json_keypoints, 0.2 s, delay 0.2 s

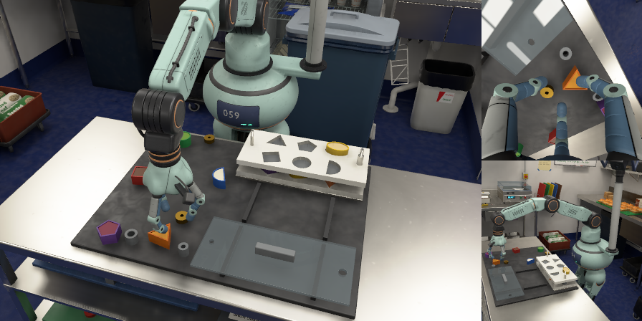R 683 41 72, 1 0 -100, 34 -94 0, 53, tips 0 -34 146, 30 17 147, -30 17 146. Base. Camera 1255 361 711, -76 -23 -61, -29 96 0
{"arm": {"points": [681.9, 40.9, 192.4, 670.7, 75.5, 72.4, 695.8, 7.1, 72.4], "thumb": [0.0, -34.2, 146.4], "index": [30.2, 17.0, 146.6], "middle": [-29.8, 17.4, 146.4]}, "base": [0.0, 0.0, 0.000]}

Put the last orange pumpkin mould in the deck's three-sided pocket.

{"arm": {"points": [703.7, 23.2, 181.1, 693.6, 57.5, 60.9, 718.3, -10.9, 61.3], "index": [30.2, 16.9, 146.5], "middle": [-30.0, 17.4, 146.3]}}
